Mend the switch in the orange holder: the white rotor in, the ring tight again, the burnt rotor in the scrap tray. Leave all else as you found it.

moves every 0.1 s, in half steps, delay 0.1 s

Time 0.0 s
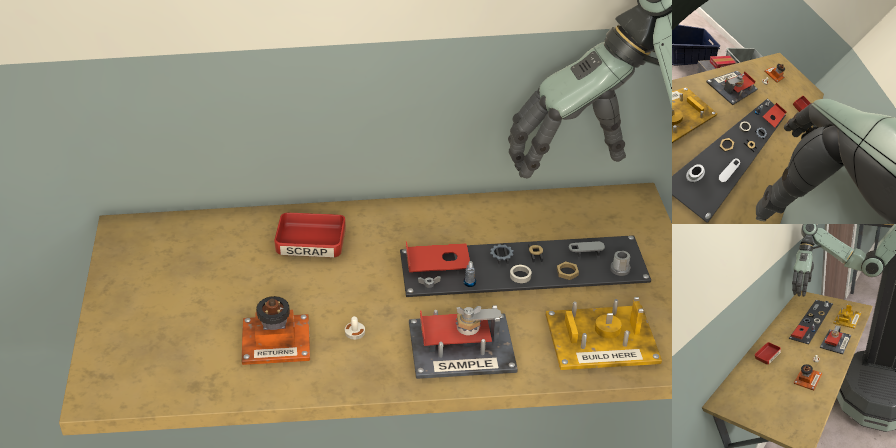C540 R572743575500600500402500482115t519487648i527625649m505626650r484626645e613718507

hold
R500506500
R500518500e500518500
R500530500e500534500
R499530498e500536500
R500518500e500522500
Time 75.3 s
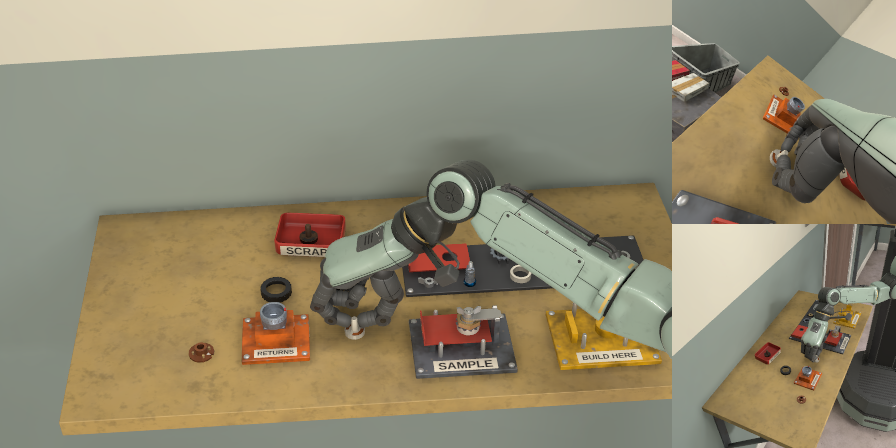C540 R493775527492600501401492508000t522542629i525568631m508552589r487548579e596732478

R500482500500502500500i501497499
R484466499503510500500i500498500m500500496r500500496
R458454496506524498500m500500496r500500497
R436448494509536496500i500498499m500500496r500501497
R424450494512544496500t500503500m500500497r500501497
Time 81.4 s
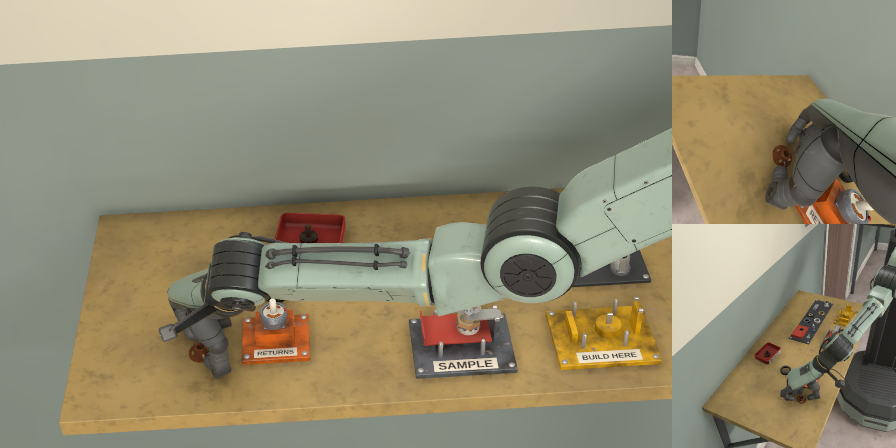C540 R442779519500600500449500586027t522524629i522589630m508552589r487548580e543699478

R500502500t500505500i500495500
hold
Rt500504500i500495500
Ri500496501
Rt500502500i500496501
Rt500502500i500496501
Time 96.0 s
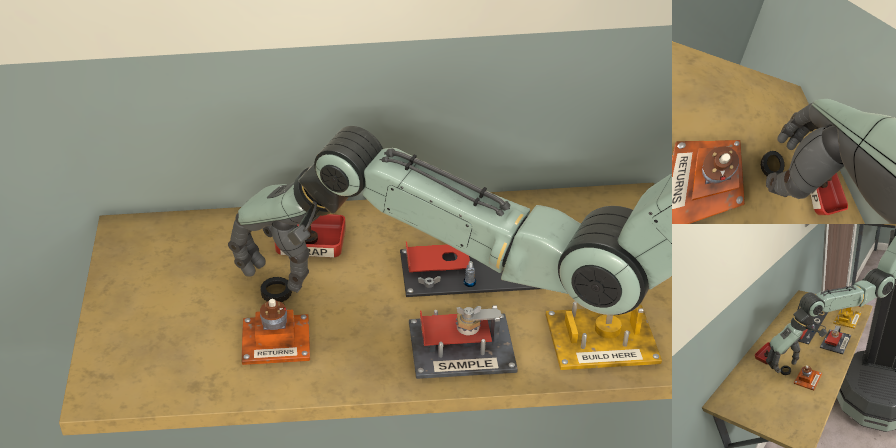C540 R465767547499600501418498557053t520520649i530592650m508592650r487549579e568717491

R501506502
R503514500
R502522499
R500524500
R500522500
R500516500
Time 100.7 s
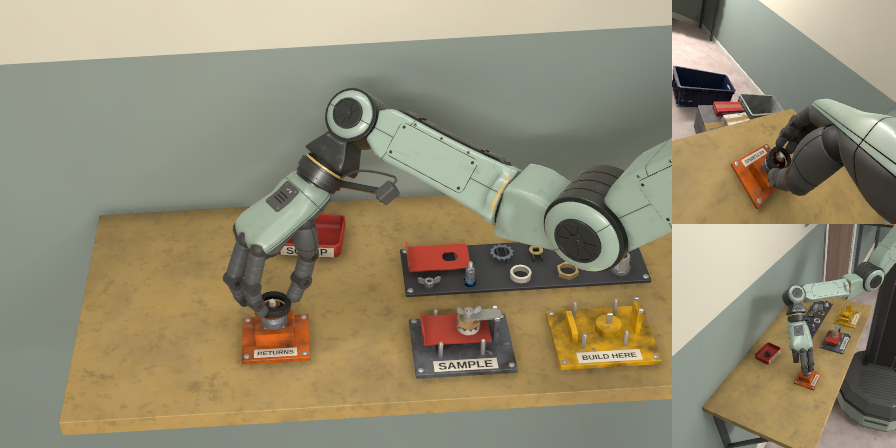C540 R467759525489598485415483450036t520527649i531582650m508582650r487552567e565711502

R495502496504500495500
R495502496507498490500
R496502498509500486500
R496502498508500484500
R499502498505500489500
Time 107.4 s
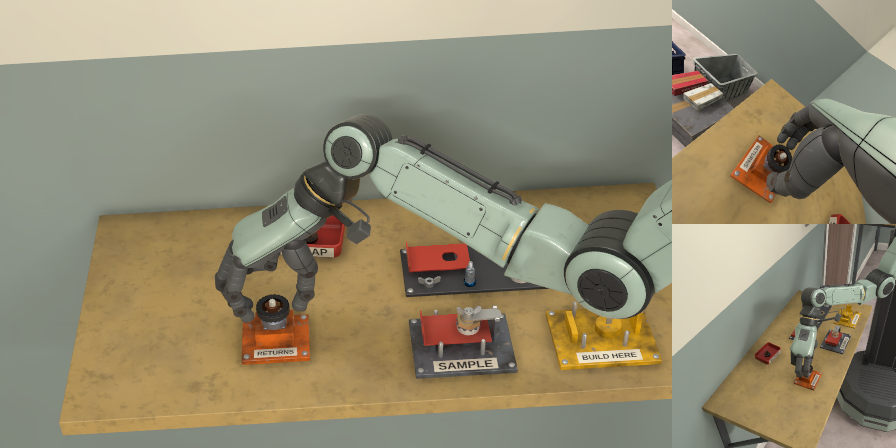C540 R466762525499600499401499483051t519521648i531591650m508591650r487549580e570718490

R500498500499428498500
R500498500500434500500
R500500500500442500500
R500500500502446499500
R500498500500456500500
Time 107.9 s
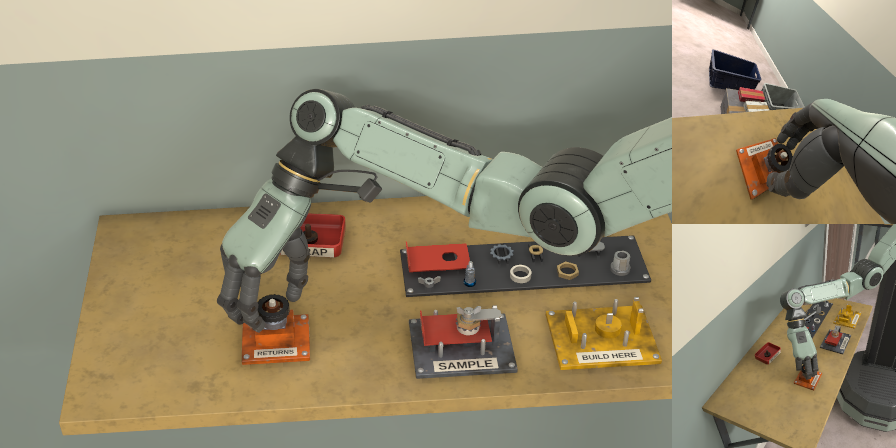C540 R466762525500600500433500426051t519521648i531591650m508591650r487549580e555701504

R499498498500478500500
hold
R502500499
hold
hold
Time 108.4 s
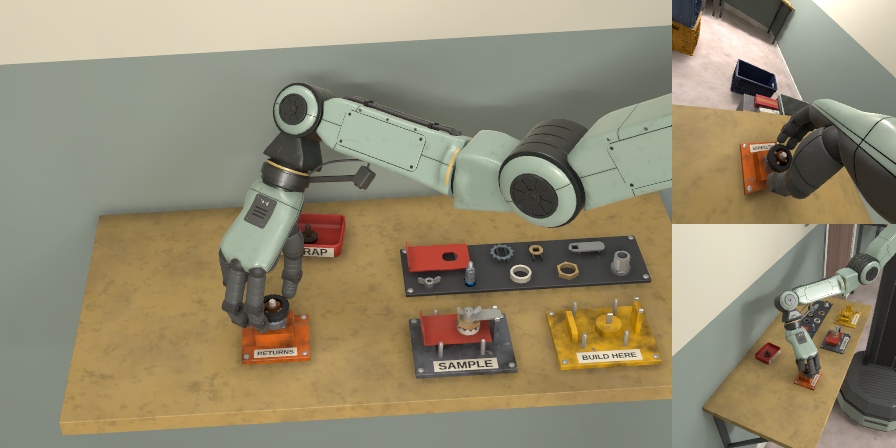C540 R466762525500600500440500420051t519521648i531591650m508591650r487549580e552697505

Rt500501500m500499500
Rt500504500i500496500m500495500
R500500500500502500500t500508500i500492500m500492500
R500500500500508500500t500511500i500490500m500490500
R500500500500526500500t500510500i500490500m500495500
R500500500500544500500t500499500i499500500m500499500
R502500499500552500500t501504499i499499500m500498499r500500499
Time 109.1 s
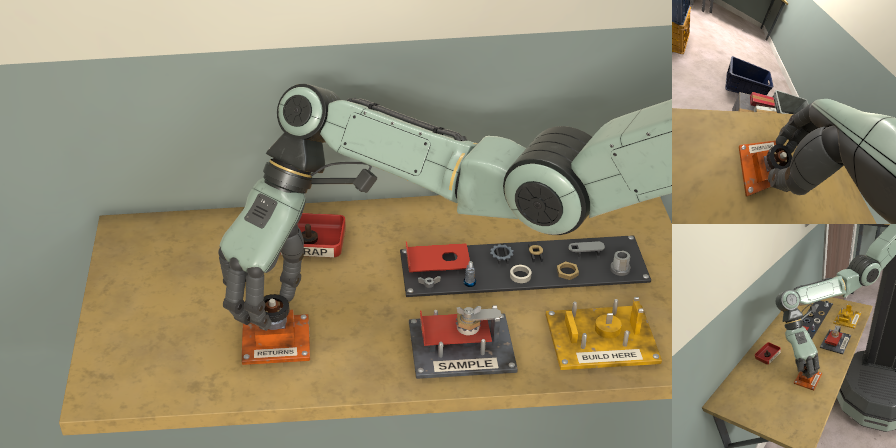C540 R466762525500600500433500426038t519527649i532584650m509584650r487549580e555700504

R502500499500560500500t502510498i498497499m499495498r500500496
R500502500500568500500t503513497i499494498
R500500500500570500500m500494498r500500496
R500500500501568502500t502513497i499492498m500493498r500500497
R499500498501566502500i499492499r500500497
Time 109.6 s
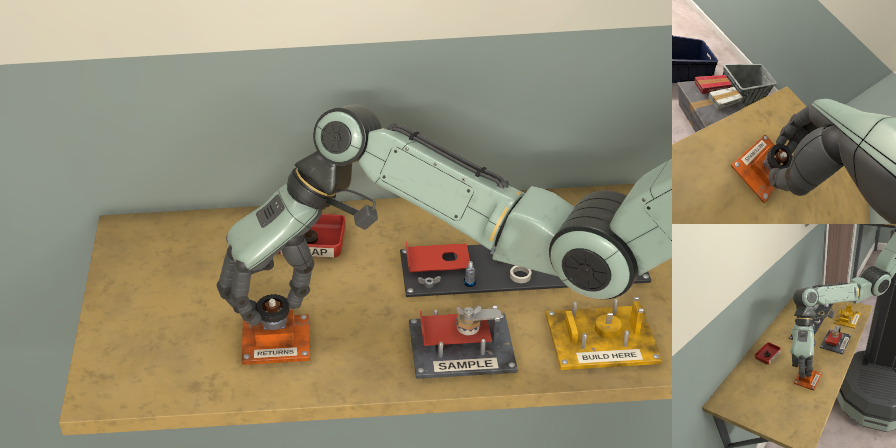C540 R467762525500600500403500475037t519528648i531585650m508584650r487549576e567716493

R499500498500566500500t501513498r500500497
R499500498502564499500r500501497
R500500500502562499500
R500500500502562499500r500501497
R499500498502564499500
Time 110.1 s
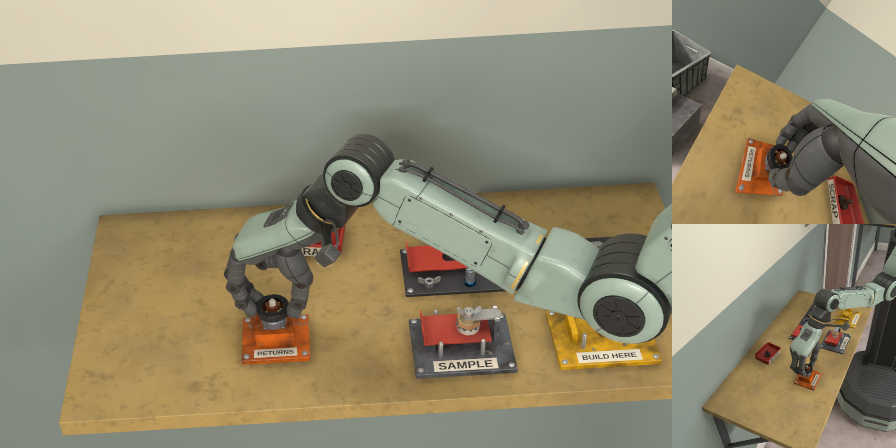C540 R467762525500600499409500542037t519527649i531584650m508583650r487550571e573722481

R499500498502564499500
R500500500502564499500r500501498
R500500500502566499500
R500500500500568500500
R498500501500570500500
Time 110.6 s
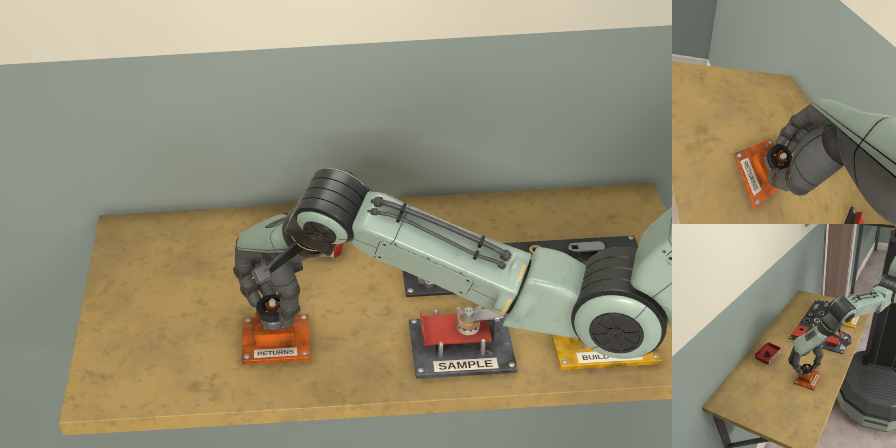C540 R467762525500600500445500583037t519527649i531584650m508583650r487551568e568721477

R498500501502574499500
R497500500500572497500
R497500500499568498500
R500500500499564498500
R500502500499556498500
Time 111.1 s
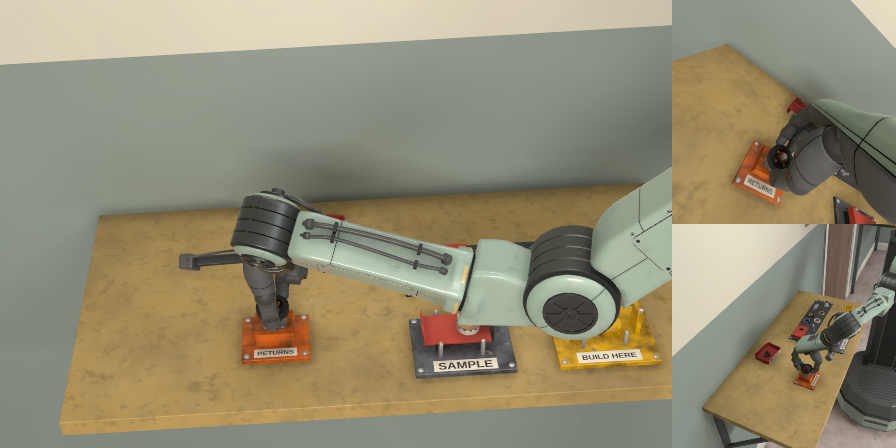C540 R466762525499600500509500600037t518527649i531583650m508583650r487551567e552710476

R498502501500544497500
R498500501499534498500
R500500500499530498500
R500502500500530500500
R500502500500532500500
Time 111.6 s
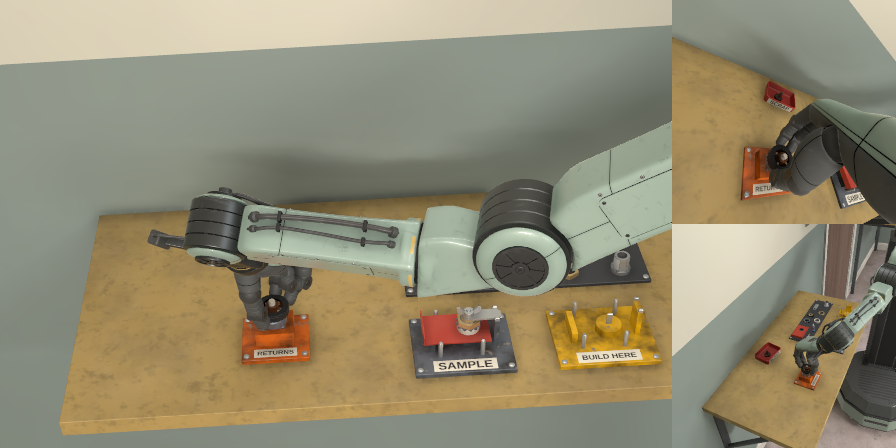C540 R466762525500600501550499587037t518527649i531583650m508583650r487551567e537692478

R501500502497524500500
Rt504514498r499501500
hold
hold
Rt502510498i500496499m500496499
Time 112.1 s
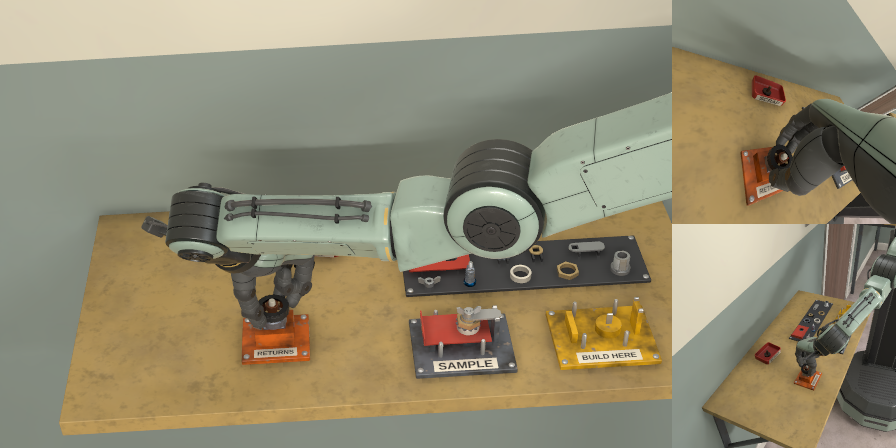C540 R466762525500600500561500579037t518527649i531583650m508582650r486552567e533685480

R498500501500498500500t500503500i500499500m500499500
Rt499500500i500501500m500501500
R500502500500494500500t500499500
R500502500500482500500i500501500m500501500
R500502500500472500500t500499500i500501500m500501500
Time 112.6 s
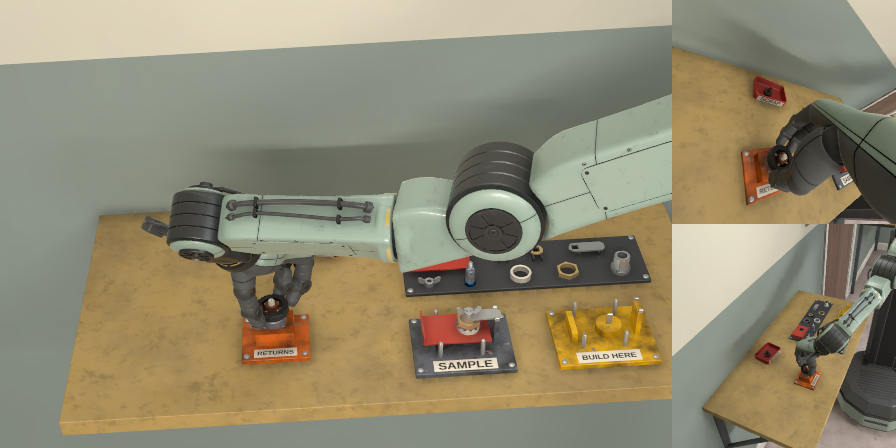C540 R466762525500600500558500582040t518525649i531584650m508584650r486552567e536690479

R502502499500468500500t500497500i500503500m500504500
R502500499500466500500t500494500i500506500m500508500r501498504
R500500500500466500500t501496499m500506500r501499506
R500500500500458500500t501499500r500499506
R500500500501446502500t501501500r500499507
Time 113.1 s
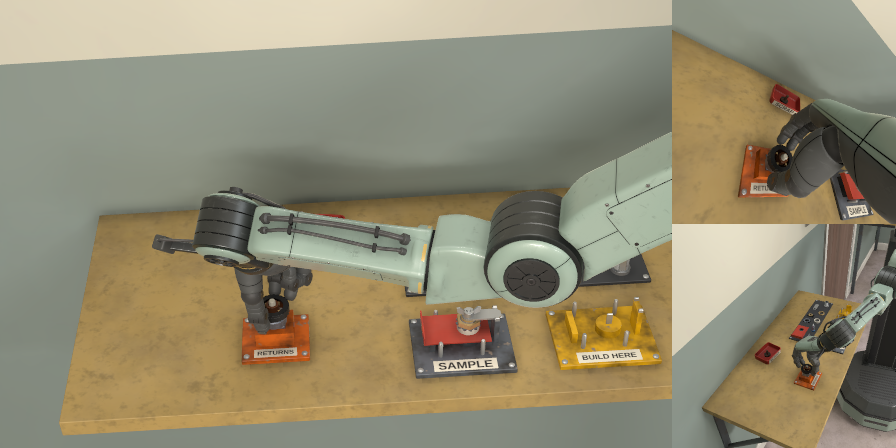C540 R466762525500600500533500594051t518520649i531590650m508591650r487550571e544701477

R502500499501438502500r500499506
R502500499500432500500r500499505
R500502500500428500500r500499503
R500502500501428502500
R500500500500432503500
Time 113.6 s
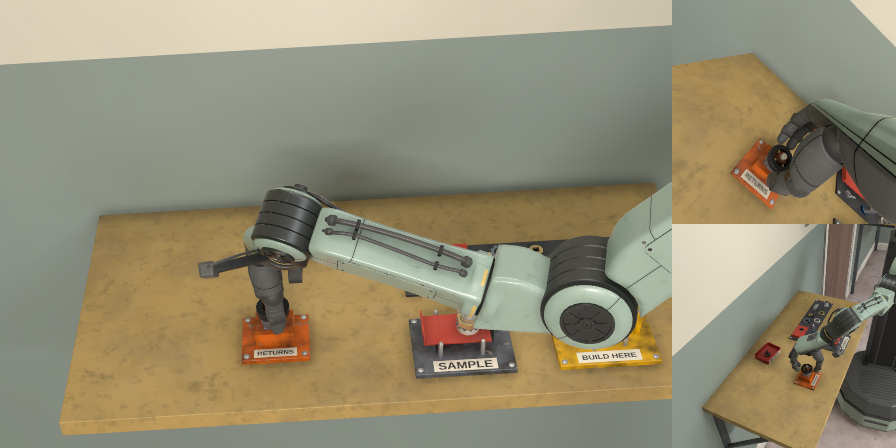C540 R466762525501600500467500594051t519521649i531591650m508591650r486549579e564719476

R500500500498432501500
R500500500500434500500
R500500500498436501500
R500502500498438501500
R500502500498438501500
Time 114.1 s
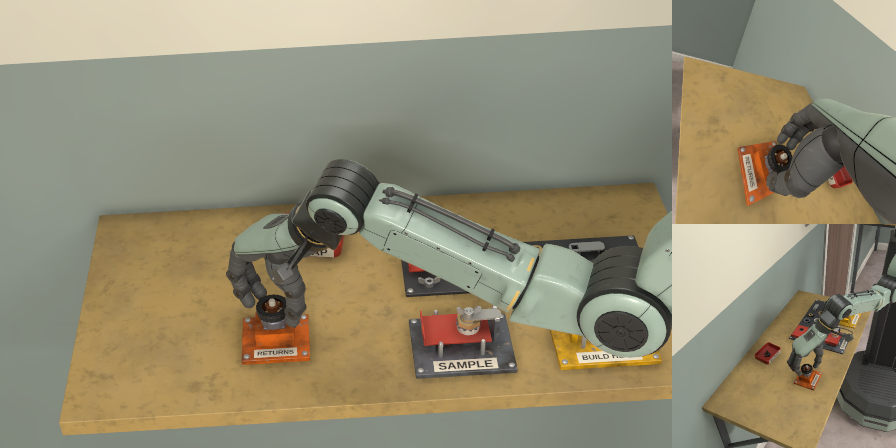C540 R466762525500600501421500561051t519521649i531591650m508591650r486548580e571722479

R500500500498436501500
R501500502498436501500
R501502502497436500500
R498502501499434498500
R498498501499432498500
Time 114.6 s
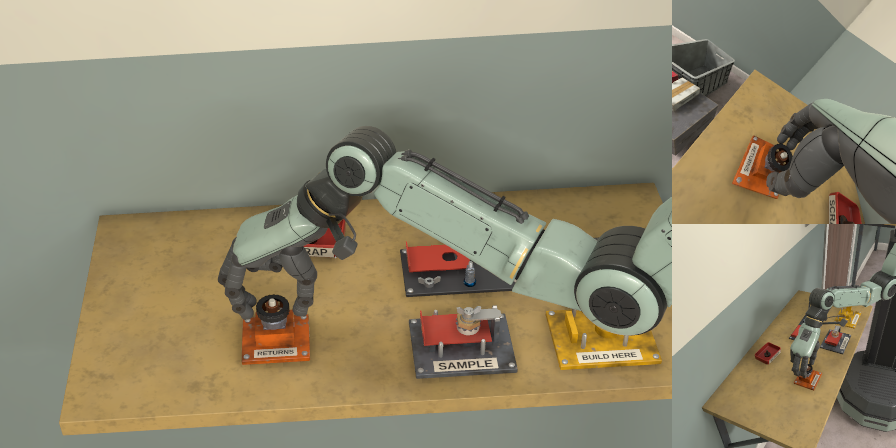C540 R467762525500600501400500505051t519521649i531591650m508591650r486548580e571720487

R500498500497430500500
R500500500497428500500
R500500500497434500500
R500498500497442500500
R500498500500446500500
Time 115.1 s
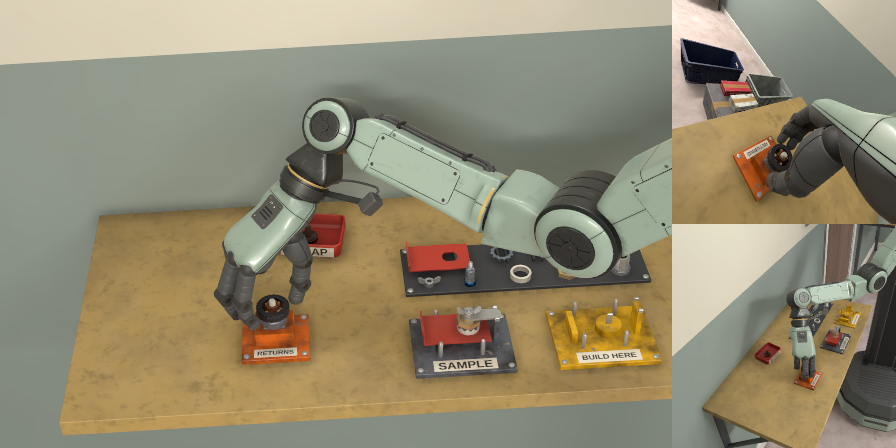C540 R466762525500600500417500444051t519521649i531591650m508591650r486548580e561708499

R500498500500452500500
R502498499499472498500
hold
hold
R500500500t500501500i500499500
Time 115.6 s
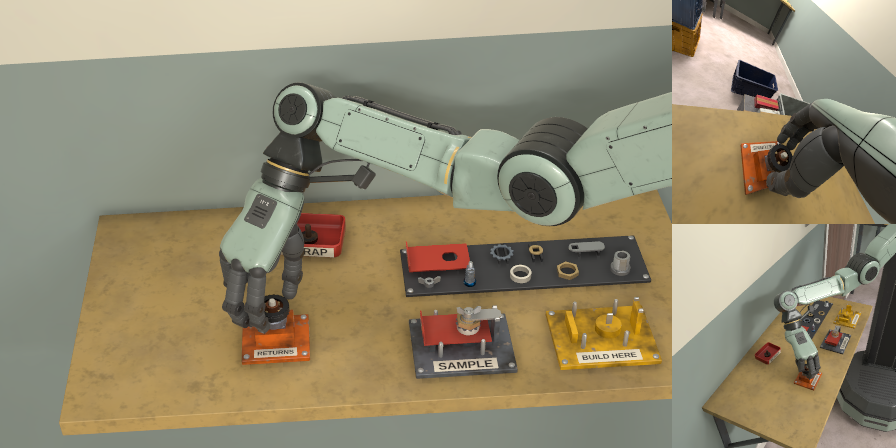C540 R467762525500600500441500419051t519521649i531591650m508591650r486548580e552696506

Rt500505500i500496500m500496500
R500500500500502500500t500508500i500492500m500493500
Rt500511500i500490500m500490500
R500500500500508500500t500505500i500494500m500494500
R500500500500526500500t500502499i500498499m500500499
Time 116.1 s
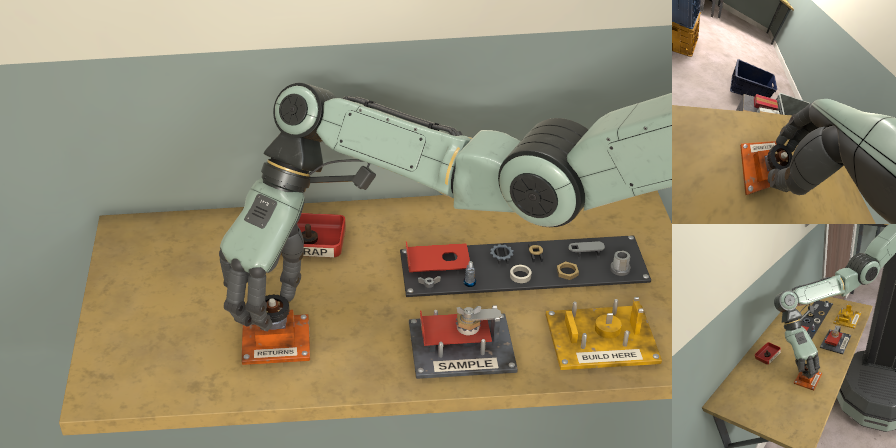C540 R466762525500600500439500421039t519527649i531585651m508585650r486548580e553697505

R500502500500544500500t501507498i499497499m500498499r500500499
R500502500500552500500t502512497i499495498m500496498r500500496
R500500500501558502500t502514497i499493498m500494498
R500500500501566502500r500500496
R499500498500572500500i499492499r500500497
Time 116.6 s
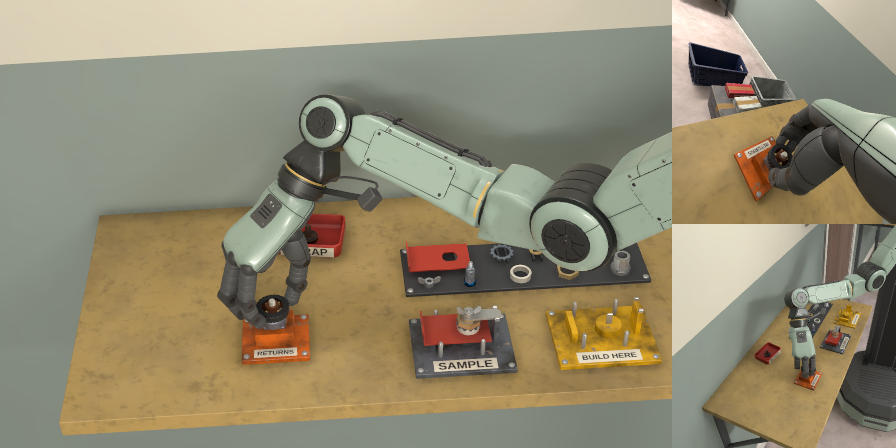C540 R467762525500600500413500450038t519528649i531585650m508584650r486548577e562710498

R499500498500570500500r500500497
R499500498500566500500r500501497
R499500498502564499500r500501497
R500500500502564499500
R500500500502564499500r500501497
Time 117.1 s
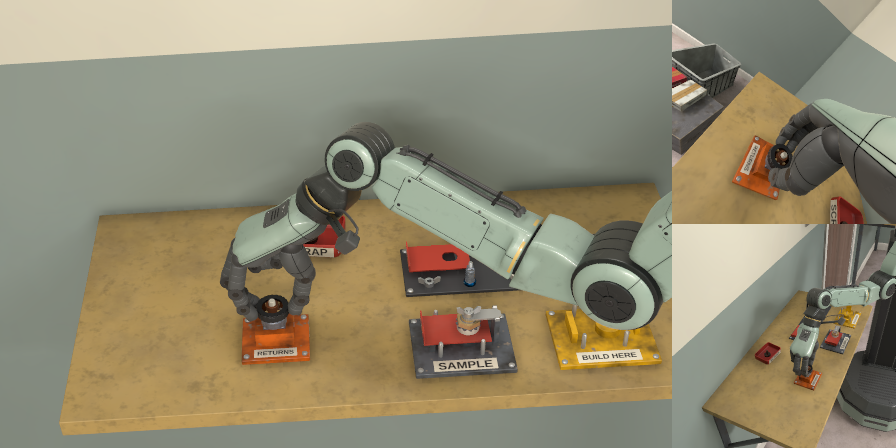C540 R467762525500600499401500513037t519528649i531584650m508584649r486549572e572721486

R498500501502564499500
R500500500501562502500
R499500498501562502500r500501498
R497500500502564499500
R498500501500566497500
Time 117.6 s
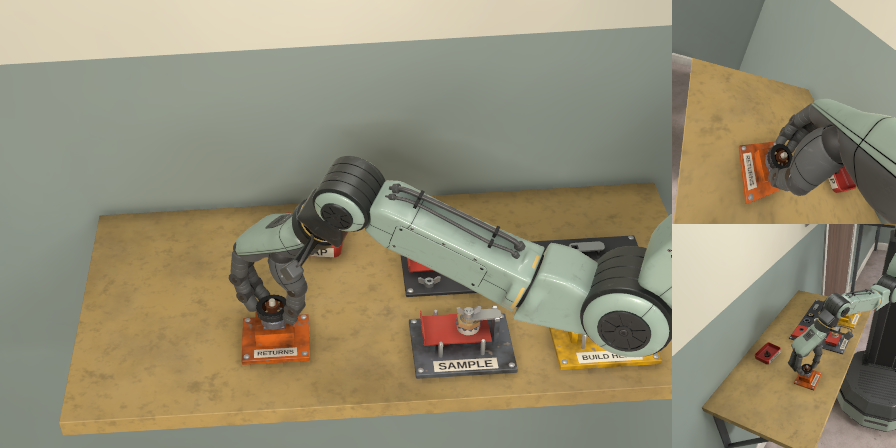C540 R467762525499600500430500571037t519528649i531584650m508584649r486551568e570722478

R500500500499568498500
R500500500500570500500
R498500501502572499500
R498500501500570497500
R500500500500566497500
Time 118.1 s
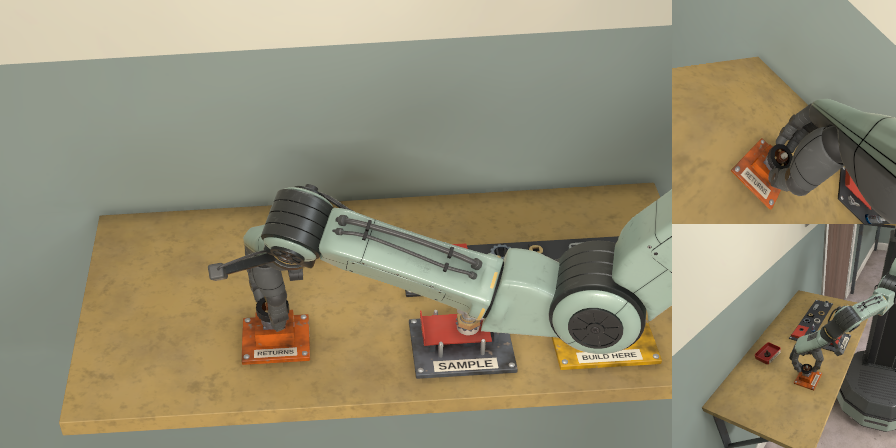C540 R466762525499600500482500598037t519527649i531584650m508584649r486551567e560716475

R500500500499564498500
R501502502499558498500
R501500502499544498500
R500500500499534498500
R500500500499530498500
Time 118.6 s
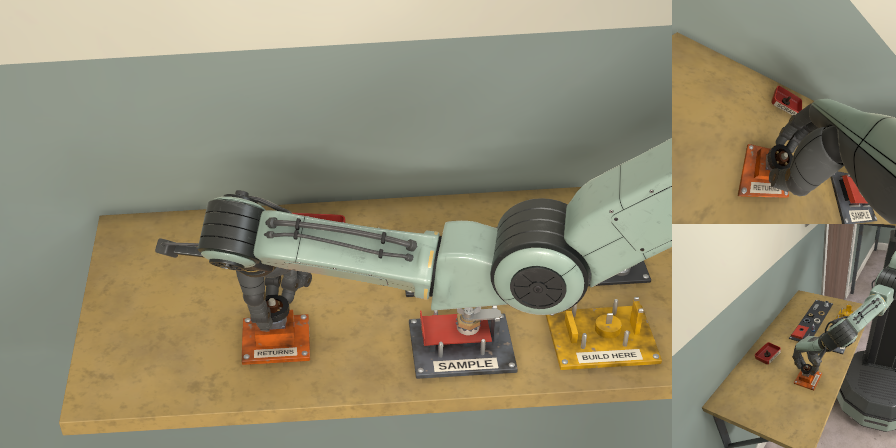C540 R466762525499600501536500593037t518527648i531583650m508584649r486551567e544701477

R501500502499530498500t504514498r500501500
R501502502499530498500
R501500502499526498500
R501500502497514500500
hold
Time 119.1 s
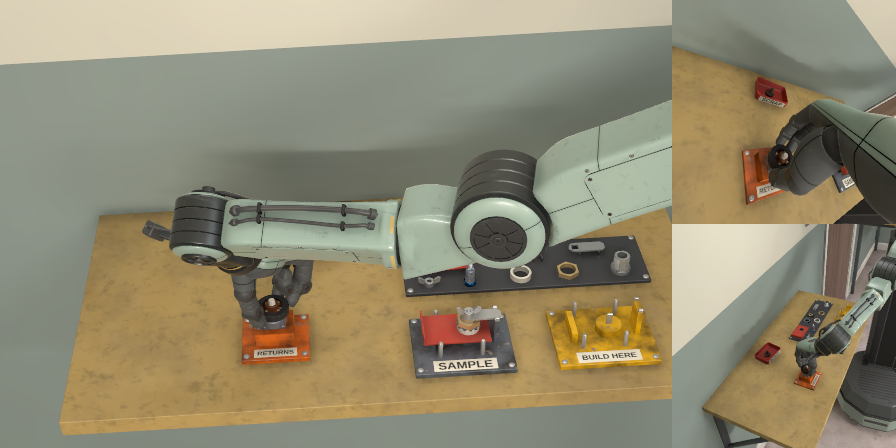C540 R466762525500600501560499580037t519527649i531583650m508584649r486552567e534686479

hold
Rt502509498i499496499m500497499
Rt500502500i500499500m500499500
R500502500500498500500t500499500i500501500m500501500
R500500500500494500500
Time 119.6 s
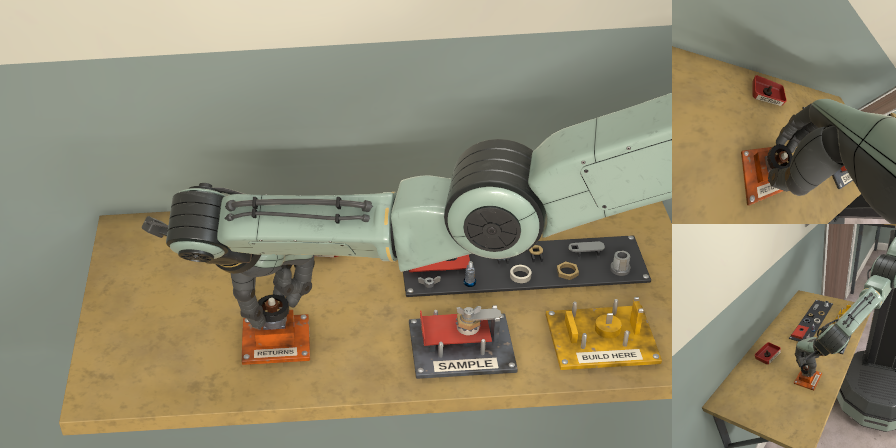C540 R466762525500600500561500579039t519526649i531584650m508584649r486552567e533686480

R500502500500484500500t500499500i500501500m500501500
R500502500500472500500i500501500m500501500
R502500499500468500500t500497500i500504500m500504500
R502500499502468499500t500495500i500506500m500506500r500498504
R500500500500466500500t500497500r500499506
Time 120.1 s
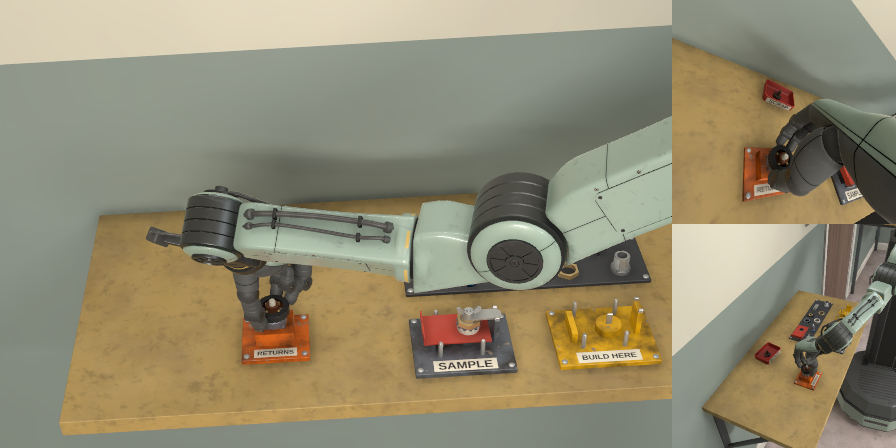C540 R466762525500600500543500590045t519523649i531587650m508587649r486552568e542699477

R500502500500460500500r500499506
R502500499500448500500r500499507
R502500499501438502500
R500500500501432502500r500498505
R500500500500428500500
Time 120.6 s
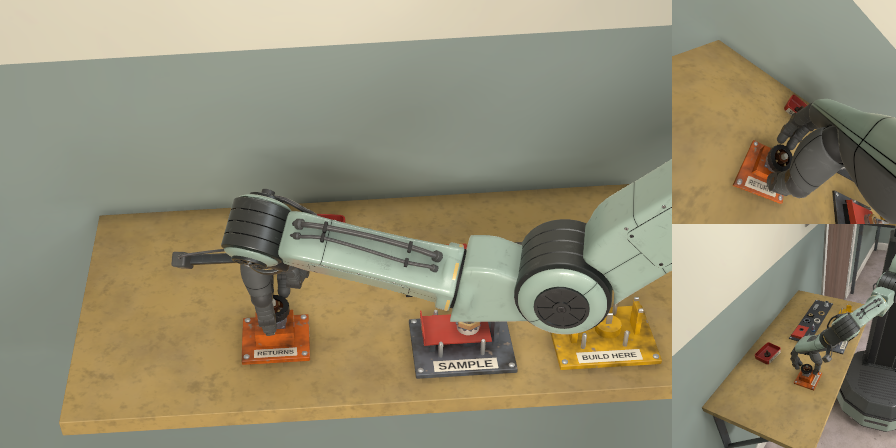C540 R466762525500600500496500600051t519521649i531591650m508591649r487549577e557714475

R500500500500428500500
R500502500498430501500
R500502500498432501500
R501500502500434503500
R500500500500436503500
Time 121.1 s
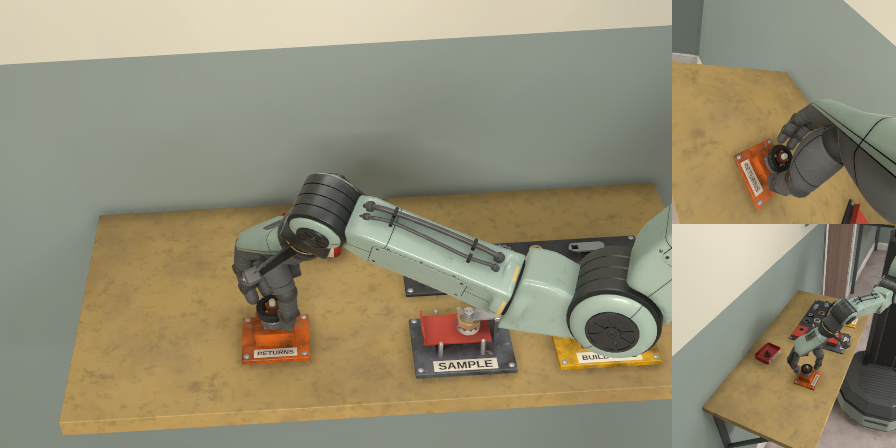C540 R466762525501600500439500580051t519521649i531591650m508591649r486548579e568721477

R500500500498438501500
R500502500497438500500
R500502500498438501500
R500500500498436501500
R500500500499436498500
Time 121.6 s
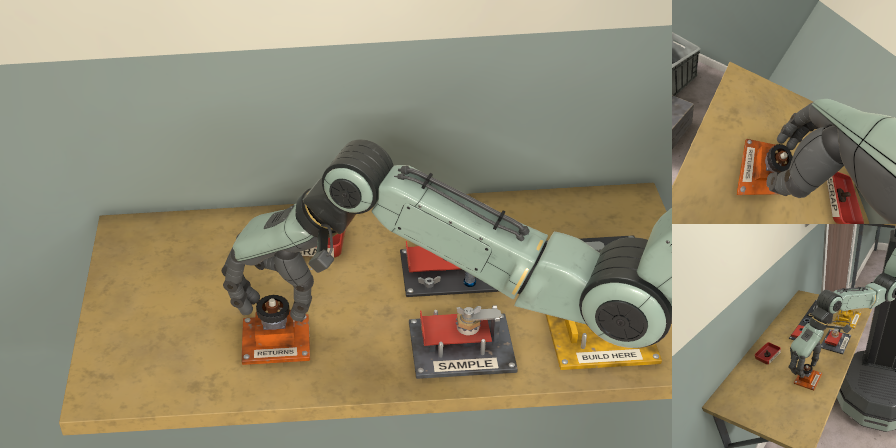C540 R467762525500600501403500525051t519521649i531591650m508591649r486548579e573722485

R498500501499436498500
R498500501497434500500
R500500500497432500500
R500500500497430500500
R500500500497432500500
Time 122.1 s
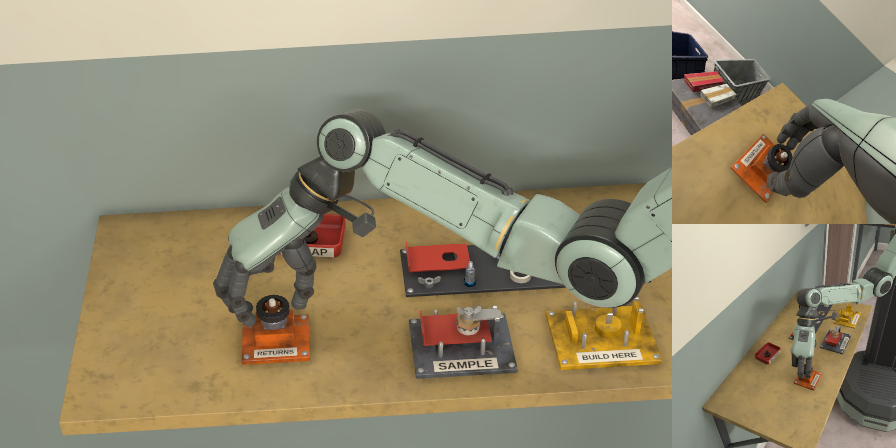C540 R466762525500600501405500469051t519521649i531591650m508591649r486548579e566715494

R500498500497440500500
R500498500500446500500
R500498500500450500500
R500498500499468498500
R500498500
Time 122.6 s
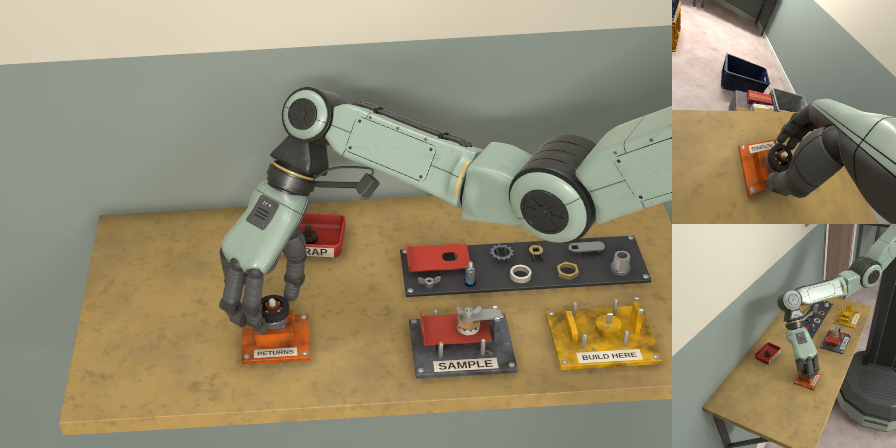C540 R466762525499600500436500423051t519521649i531591650m508591649r486548579e554699504

R502500499500498500500
hold
R500500500
hold
Rt501502500i500497500m500499501
Rt501506500i500494500m500496501
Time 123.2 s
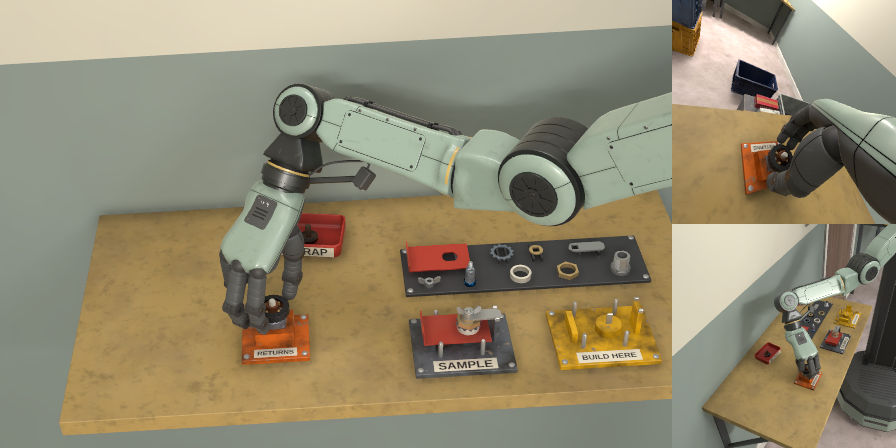C540 R466762525500600500441500420051t519521649i531591650m508591649r486548579e552696506

R500500500500502500500t500509500i500491500m500492501
Rt500511500m500490500
R500500500500506500500t500500499i500497500m500494500
R500500500500524500500t500503499i499496499m500498499
R502500499500542500500t501508498i499494499m500496498r500500499
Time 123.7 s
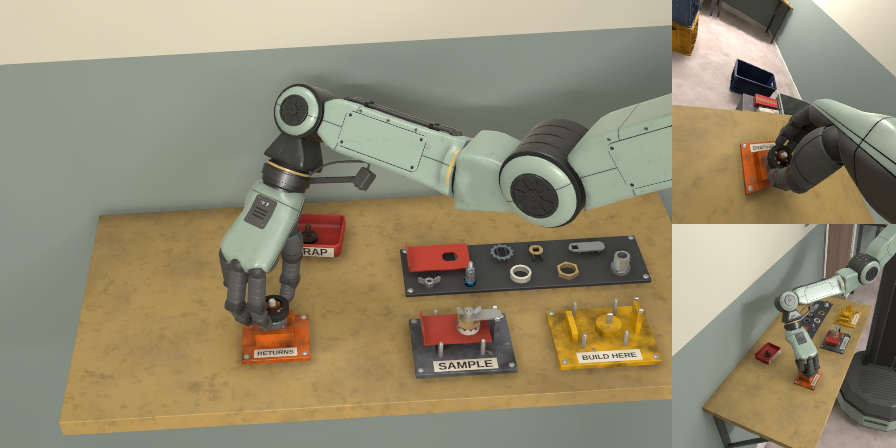C540 R466762525500600500439500421039t519526650i531585651m508584651r486548579e552697505

R502500499500552500500t501514497i499493498m500495497r500500496
R500500500500558500500t502515497i499492498m499493498
R500500500500566500500r500500496
R500500500501570502500r500500497
R500500500501570502500m500494498r500500497
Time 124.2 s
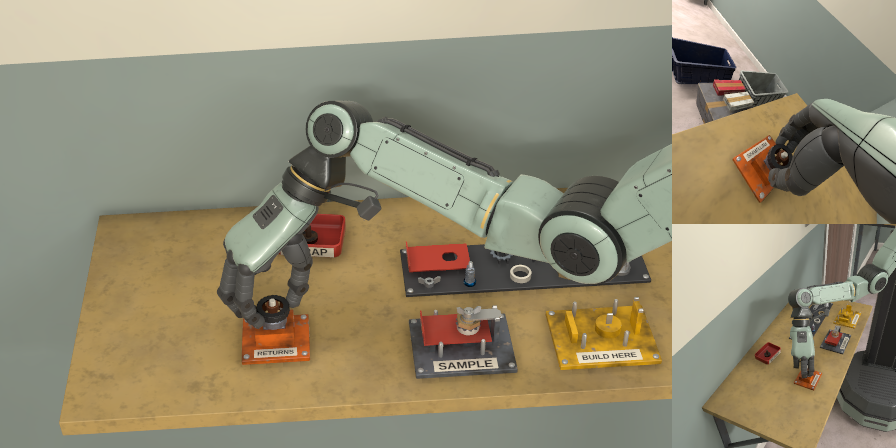C540 R466762525500600499408500461037t519527649i531584650m508583650r487548575e565713496

R500500500500568500500r500501497
R500500500500566500500r500501497
R500500500502564499500
R499500498502562499500r500501497
R499500498500562500500
